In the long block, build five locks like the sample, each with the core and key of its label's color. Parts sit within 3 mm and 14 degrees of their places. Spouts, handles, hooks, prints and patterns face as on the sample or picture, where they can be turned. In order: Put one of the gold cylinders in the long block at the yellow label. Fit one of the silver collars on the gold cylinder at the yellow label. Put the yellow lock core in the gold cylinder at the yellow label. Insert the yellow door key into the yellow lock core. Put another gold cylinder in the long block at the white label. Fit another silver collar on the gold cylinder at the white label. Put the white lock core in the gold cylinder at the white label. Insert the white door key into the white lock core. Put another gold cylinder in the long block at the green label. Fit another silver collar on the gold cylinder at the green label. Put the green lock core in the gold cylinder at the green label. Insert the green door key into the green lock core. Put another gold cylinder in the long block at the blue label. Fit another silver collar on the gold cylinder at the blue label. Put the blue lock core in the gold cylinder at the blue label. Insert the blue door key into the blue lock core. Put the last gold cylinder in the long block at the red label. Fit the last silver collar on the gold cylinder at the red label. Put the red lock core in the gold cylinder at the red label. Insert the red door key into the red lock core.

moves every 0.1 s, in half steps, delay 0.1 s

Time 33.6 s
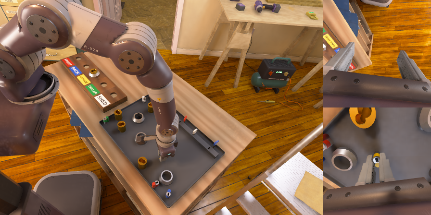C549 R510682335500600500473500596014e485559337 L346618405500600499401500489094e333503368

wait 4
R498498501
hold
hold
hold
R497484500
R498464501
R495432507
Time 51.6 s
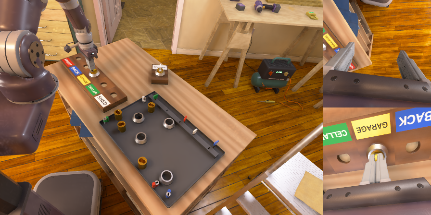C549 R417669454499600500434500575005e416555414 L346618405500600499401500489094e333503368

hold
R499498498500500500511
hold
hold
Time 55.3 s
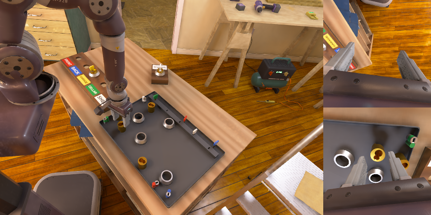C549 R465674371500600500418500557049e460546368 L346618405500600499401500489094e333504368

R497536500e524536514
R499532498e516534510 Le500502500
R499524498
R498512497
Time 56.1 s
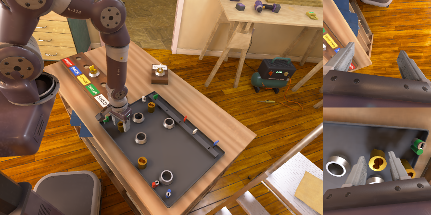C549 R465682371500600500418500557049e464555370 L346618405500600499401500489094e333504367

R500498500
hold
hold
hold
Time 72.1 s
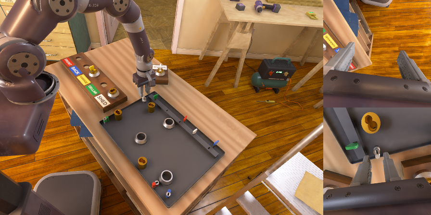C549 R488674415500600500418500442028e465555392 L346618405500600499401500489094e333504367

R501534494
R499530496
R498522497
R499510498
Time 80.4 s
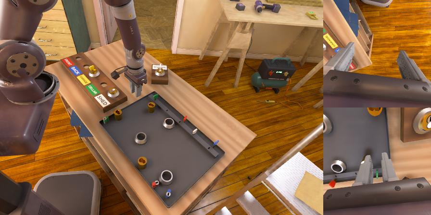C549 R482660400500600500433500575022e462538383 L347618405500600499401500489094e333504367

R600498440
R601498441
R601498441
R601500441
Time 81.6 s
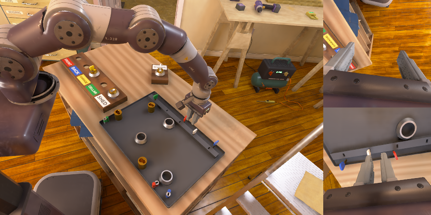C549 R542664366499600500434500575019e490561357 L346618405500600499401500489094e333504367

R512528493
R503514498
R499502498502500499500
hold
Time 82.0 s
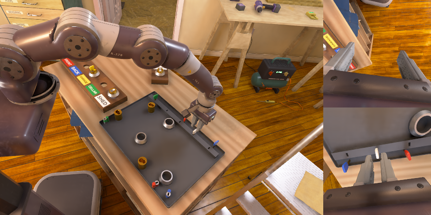C549 R546670364500600500434500575019e492570355 L346618405500600499401500489094e333504367

hold
hold
R500508500
R500518500
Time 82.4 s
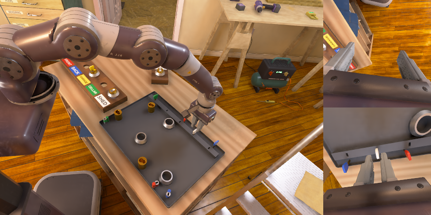C549 R546670364500600500434500575019e492570355 L346618405500600499401500489094e333504367

R497530500
R497536500
R497534500
R499524498
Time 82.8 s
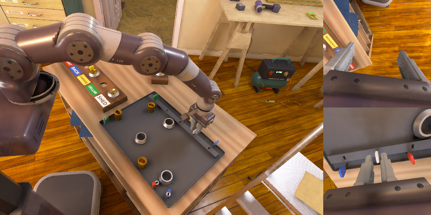C549 R546676364500600500434500575019e492576355 L346618405500600499401500489094e333504367

R497512500
hold
hold
R499498498500500500481
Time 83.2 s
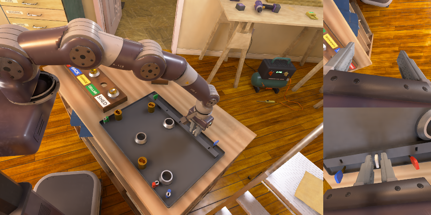C549 R546679364500600500434500575019e492580355 L346618405500600499401500489094e333504367

R499498498
hold
hold
hold
hold
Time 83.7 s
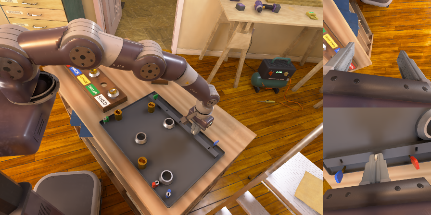C549 R547679364500600500434500575005e492580355 L346618405500600499401500489094e333504367

R497488500
R497476500
R499468498
R496464498
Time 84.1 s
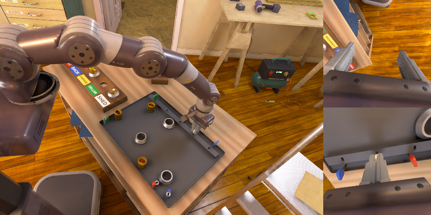C549 R547677364500600500434500575005e492578355 L347618405500600499401500489094e333504367

R494444499
R488422504
R468412517
R445414527
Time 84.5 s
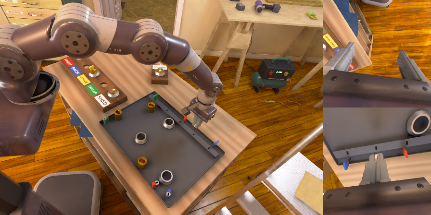C549 R545664365501600500434500575005e491566356 L347618405500600499401500489094e333504367

R422430540
R407452547
R399474553
R396488556
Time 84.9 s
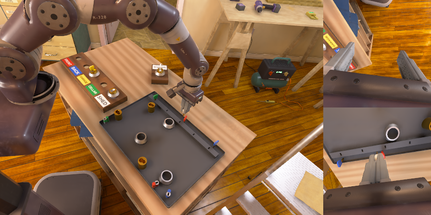C549 R529652374501600500434500575005e484545360 L346618405500600499401500489094e333504367

R396496556
R397498553
R397498553
R395498554
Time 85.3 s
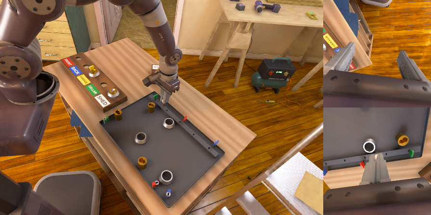C549 R508651385500600500434500575005e474536368 L346618405500600499401500489094e333504367

R395498554
R395500554
R395500554
R395500554
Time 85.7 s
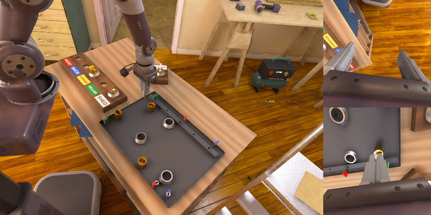C549 R487651396500600500434500575005e463531377 L346618405500600499401500489094e333504367

R396498556
R397500553
R398504552
R404510550
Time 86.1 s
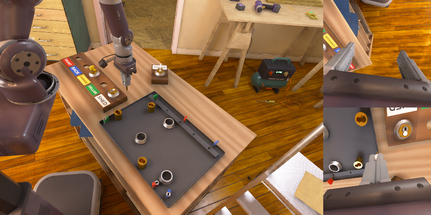C549 R466651408501600500434501575005e451529386 L346618405500600499401500489094e333504367

R416522542
R429534535
R452538523
R476532511
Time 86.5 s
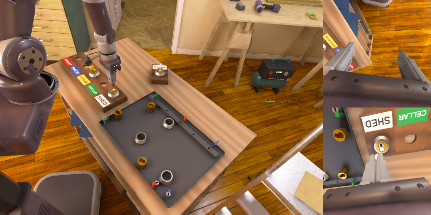C549 R450657416500600500434500575005e440533395 L346618406500600499401500489094e333504367

R491520502
hold
hold
hold
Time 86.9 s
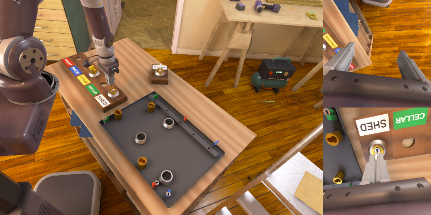C549 R448661417500600500434500575005e439537398 L346618405500600499401500489094e333504367

R497498500
R497502500
R499506498500498500500
R498508497
R498508497
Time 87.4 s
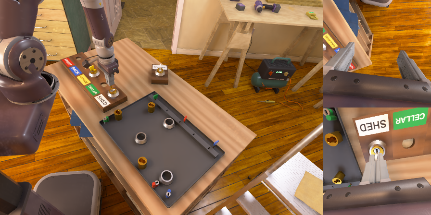C549 R448661417500600500434500575005e439538398 L346618405500600499401500489094e333504367

R498510497
R499510498
R499508498500500500500
R499508498
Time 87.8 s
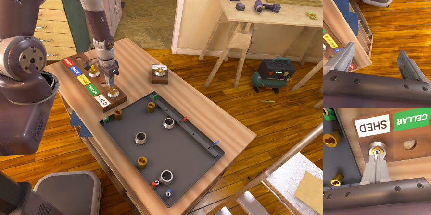C549 R448664417500600500433500575005e440540399 L346618405500600499401500489094e333504367

R499510498
R499512498
R499512498
R499514498
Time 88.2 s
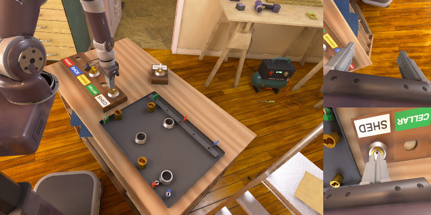C549 R448665417500600500433500575005e440541400 L346618405500600499401500489094e333504367

R499514498
R499516498
R499516498
R499514498
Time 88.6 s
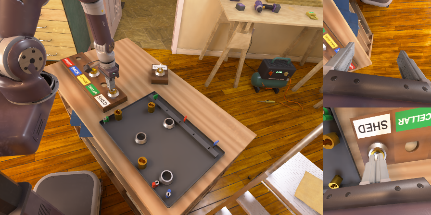C549 R448668417500600500433500575005e440543400 L346618405500600499401500489094e333504367

R499514498
R499514498
R499514498
R499516498
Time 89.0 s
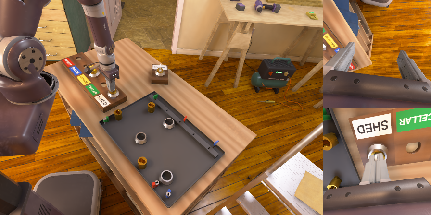C549 R448669417500600500433500575005e441545401 L346618405500600499401500489094e333504367

R499512498
R499508498
R499502498
hold
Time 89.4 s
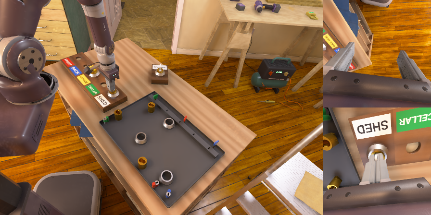C549 R448669417500600500433500575005e441545401 L346618405500600499401500489094e333504367

R499500498
hold
hold
R499500498500500500511
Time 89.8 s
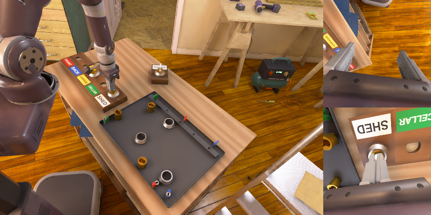C549 R448669417500600500433500575005e440545401 L346618405500600499401500489094e333504367

hold
hold
R498498497
R498494497
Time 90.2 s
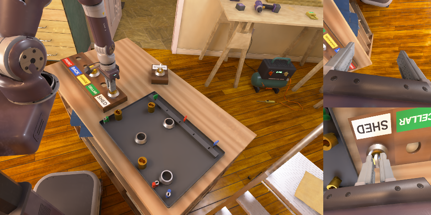C549 R448670417499600500433500575016e441545401 L346618406500600499401500489094e333504367

R499480498
R502466493500500500503
R512456470500502500500
R524458440500506500504
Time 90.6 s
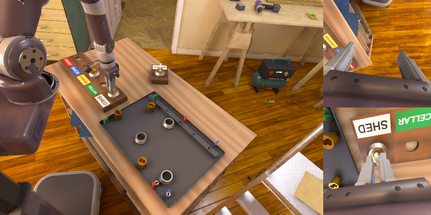C549 R448666417500600500433500575019e440542400 L346618405500600499401500489094e333504367

R539470414500508500500
R547484397500510500504
R547494392500510500500
R547498392499510498504
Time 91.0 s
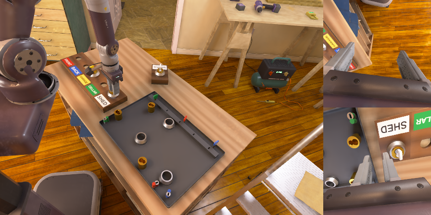C549 R456660401499600500437499578027e447534389 L346618405500600499401500489094e333504367

R547500392499510498500e549498423 Le501500502
R548500389498510501504e551500419
R549500388500510500500e556500418
R548500389500510500504e552500417
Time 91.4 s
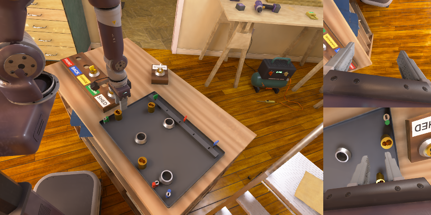C549 R466660379500600500443500582035e458533373 L346618405500600499401500489094e333504367

R547500392500510500500e541502410
R551498394500510500504e535502404 Le499500498
R551496394500510500500e530500405 Le498500497
R551498394499510498503e529504407 Le498502497
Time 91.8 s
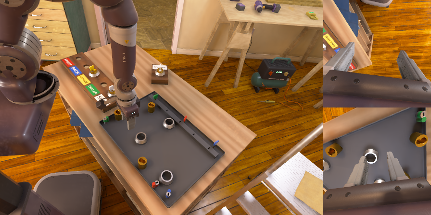C549 R476660357499600500449499586043e470533356 L347618405500600499401500489094e333504368

R551506399499510498500
R549516406499508498500
R542534421497506500500
R533546439497506500500
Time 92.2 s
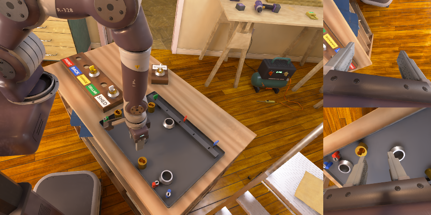C549 R485662336500600501455499589046e479535337 L346618405500600499401500489094e333504367

R520544464
R510534484499500498503
R505518493
hold
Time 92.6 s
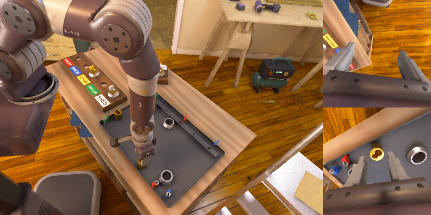C549 R490671328499600500457500590049e482545330 L347618405500600499401500489094e333504367

hold
hold
hold
hold
hold
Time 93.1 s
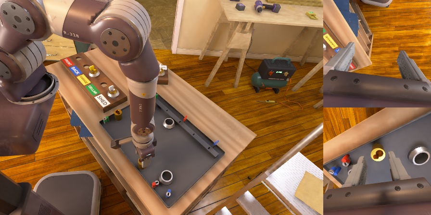C549 R490672328500600500457500590049e481546330 L346618405500600499401500489094e333504367

hold
R498500501
R497500502
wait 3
R498508501
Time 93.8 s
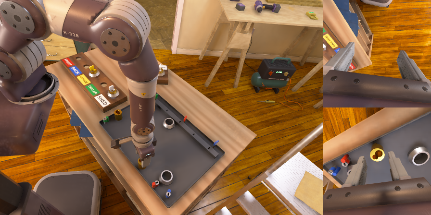C549 R490672328500600500457500590049e481546330 L346618405500600499401500489094e333504367

R498518501
R497530500
R499536498
R497532500
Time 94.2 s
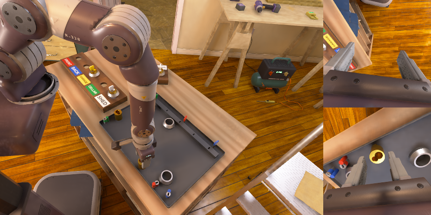C549 R490676328500600500457500590049e481550330 L346618405500600499401500489094e333504367

R498522501
R498512501
hold
hold
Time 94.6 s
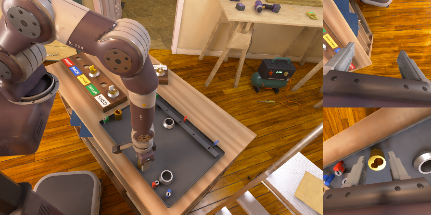C549 R490682328499600500457500590049e481555330 L346618405500600499401500489094e333504367

R499496498502502499474
hold
R497498500500500500500
hold
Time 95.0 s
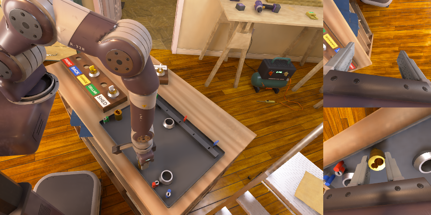C549 R490682328500600500457500591034e482555330 L346618405500600499401500489094e333504367

hold
hold
hold
R498484501
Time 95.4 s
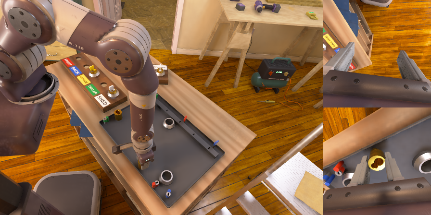C549 R490682328500600500457500590034e482555330 L346618405500600499401500489094e333504367

R498464501
R497432505500498500500
R491408512500496500500
R480402533500490500500
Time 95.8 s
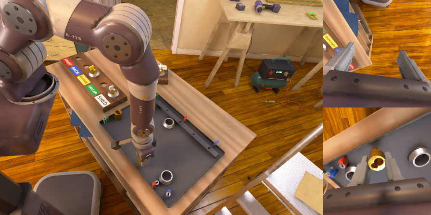C549 R490672329500600500456500590034e481548330 L347618405500600499401500489094e333504367

R468410553500482500500
R458432576500476500500
R449454591500472500500
R444476600500468500500
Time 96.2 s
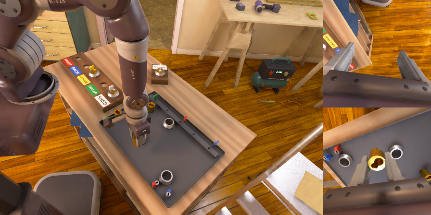C549 R484655341500600499445501583034e475530340 L346618405500600499401500489094e333504367

R440488602501466502500
R440496602503466500500
R440500602503468500500
R442502601501468502500
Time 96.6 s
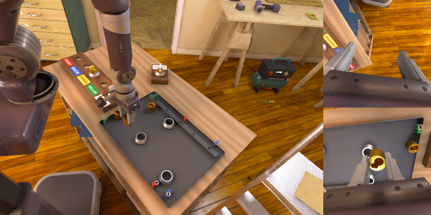C549 R473653363500600499427501568034e463527357 L346618405500600499401500489094e333504367

R442502601501466502500
R440502602503466500500
R440502602503466500500
R441500600503466500500e468502599 Le499500498
